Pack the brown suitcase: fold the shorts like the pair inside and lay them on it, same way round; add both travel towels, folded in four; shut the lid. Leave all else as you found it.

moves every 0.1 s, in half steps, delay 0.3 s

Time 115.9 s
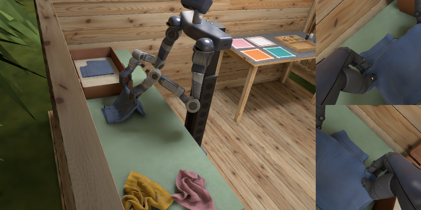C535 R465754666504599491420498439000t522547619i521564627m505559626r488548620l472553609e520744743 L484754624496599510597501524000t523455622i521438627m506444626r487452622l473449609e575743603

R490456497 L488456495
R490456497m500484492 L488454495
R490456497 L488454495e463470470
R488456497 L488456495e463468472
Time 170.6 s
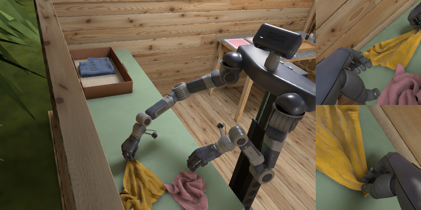C535 R486784519501600501439501420000t514536625i522550626m502552628r487547622l473549609e554714593 L565733466483599504596515522050t515486625i521421626m504420625r487421622l473418609e648745472

R498498544500510500500
R498498544500510500500
R500498544502510500500e512498525
R500498546502510500500e512498525
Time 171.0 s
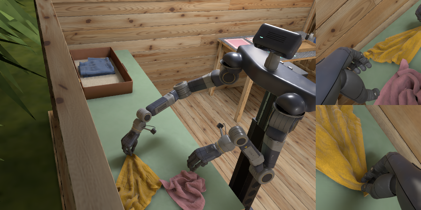C535 R485783529501600500433501425000t514536625i522550626m502552628r487547622l473549609e557716600 L565733466483599504596515522050t515486625i521421626m504420625r487421622l473418609e648745472

R500498546500510500500e514502523
R502500546500510500500e514504523
R502498544500510500500
R502498544500510500500
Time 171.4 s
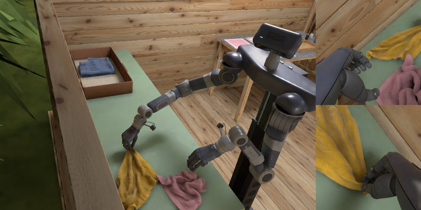C535 R484783539501600501428501431000t514536625i522550626m502552628r487547622l473549609e560716606 L565733466483599504596515522050t515486625i521421626m504420625r487421622l473418609e648745472

R502498544500510500500
R503500534500508500500
R504500522
R503498510502502500500
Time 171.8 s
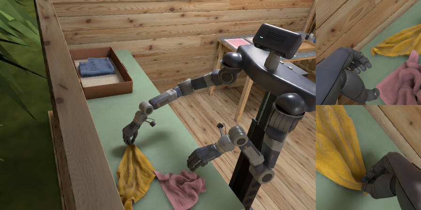C535 R484783549501600500423501437000t513536625i522550626m502552628r487547622l473549609e564717612 L565733466484599504596515522050t515486625i521421626m504420625r487421622l473418609e648745472

hold
R500498500
R502498500500500500500
hold
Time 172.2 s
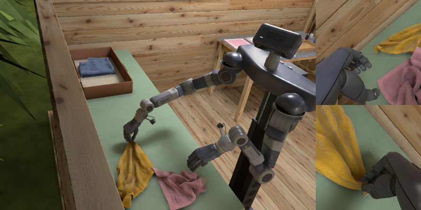C535 R484784554501600500420501440000t513536625i522550626m502552628r487547622l473549609e567718614 L565733466483599504596515522050t515486625i521421626m504420625r487421622l473418609e648745472

R502498500
L502500500t500497500i500504500m500502500r500503500l500501500
L493506505500500498500t500495500i500506500m500505500r500505500l500504500
L483514512500498496500t500495500r500505500
L468526519498496496500t500496499m500505500l500504500
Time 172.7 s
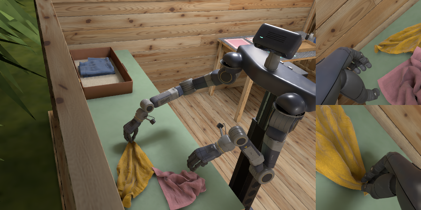C535 R484784554501600501420501440000t513536625i522550626m502552628r487547622l473549609e567718614 L565733466483599504596515522050t515486625i521421626m504420625r487421622l473418609e648745472

L455538526497494494500t500494499i500503499m500501500l500503500
L451544529499494492500t500499500i500500499m500501500r500501500l500501500
L453546530499494492500i500499500m500501500l500501500
L457550530499494492500
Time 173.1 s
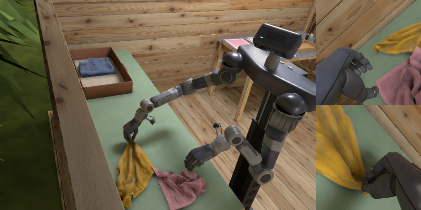C535 R484783554501600501420501440000t513536625i522550626m502552628r487547622l473549609e567718614 L560736468486599503596513523039t515481625i521427626m504425625r487426622l472423609e646745471

L459552528499494492500
L461552526499494492500
L465552525499494492500
L470556523499494494500
